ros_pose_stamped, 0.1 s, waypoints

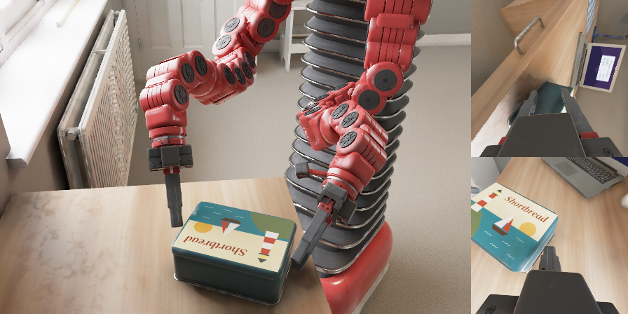R 736 59 65, 44 50 -75, 75 -66 0, 0. L 664 280 50, 86 0 -51, 50 19 85, 46. Camera 1176 547 622, -66 -52 -54, -62 78 0
right_pose: {position: {x: 0.7363, y: 0.0587, z: 0.0650}, orientation: {x: -0.851, y: -0.385, z: -0.323, w: 0.149}}
right_gripper: {position: 0.0000}
left_pose: {position: {x: 0.6639, y: 0.2799, z: 0.0501}, orientation: {x: 0.552, y: 0.670, z: 0.316, w: 0.382}}
left_gripper: {position: 0.0458}

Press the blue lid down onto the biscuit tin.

right_pose: {position: {x: 0.7353, y: 0.0657, z: 0.0559}, orientation: {x: -0.851, y: -0.385, z: -0.325, w: 0.147}}
left_pose: {position: {x: 0.6656, y: 0.2727, z: 0.0400}, orientation: {x: 0.559, y: 0.668, z: 0.320, w: 0.373}}
